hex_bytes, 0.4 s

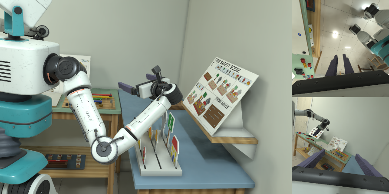R -19 295 1175, -53 7 84, 82 -21 53, 128. L -618 384 1420, -40 88 -24, 51 0 -86, 22. Base. Camera 639, 3 29 96, 100 -9 0

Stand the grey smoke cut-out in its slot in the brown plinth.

800800800800800800000800800800800800800D4FE1478E614
